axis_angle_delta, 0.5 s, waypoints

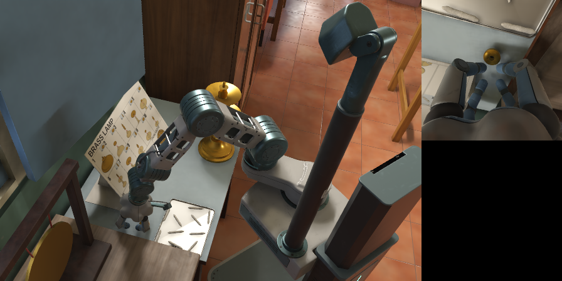R 345 475 35, 18 7 -98, -16 99 4, 35, tips 0 -28 158, 27 0 158, 0 26 158, -27 0 157. Base. Camera -376 748 1217, 55 -43 -72, -56 -83 7

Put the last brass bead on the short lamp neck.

position: -0.7 -1.0 1.0; rotation: -0.12 0.68 -0.72 6.0; gripper: 4.7; thumb: 0.0 -0.5 0.0; index: 0.6 0.0 0.0; middle: 0.0 0.7 0.0; ring: -0.6 0.0 0.0
base: 0.1 0.0 0.0
